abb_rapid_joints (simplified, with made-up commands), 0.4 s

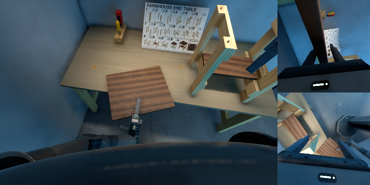R joints 104 86 -89 127 100 -101 5, 403 -470 527, 0 0 -100, -60 80 0, 128. L joints 18 -2 -102 36 -81 -74 55, 505 -47 9, 97 -25 0, 0 0 100, 56. Torso joints 905. Base. Head -6 62. Camera 118 -10 891, 47 -5 -88, -10 -100 0
T_ROB_R: MoveAbsJ [103.9,85.6,-88.9,126.6,99.9,-101.0,5.0], v10, fine, tool0;
T_ROB_R: g_MoveTo 128.0;
T_ROB_L: MoveAbsJ [18.4,-1.6,-102.4,36.3,-81.0,-74.2,55.2], v10, fine, tool0;
T_ROB_L: g_MoveTo 56.0;
Set_torso [905.1];
Set_base [0.0,0.0,0.0];
Set_head [-5.7,61.8];

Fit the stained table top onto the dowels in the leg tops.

T_ROB_R: MoveAbsJ [103.9,85.5,-89.0,126.5,99.8,-101.0,5.0], v10, fine, tool0;
T_ROB_L: MoveAbsJ [18.4,-1.6,-102.4,36.3,-81.0,-74.1,55.4], v10, fine, tool0;
T_ROB_L: g_MoveTo 0.0;
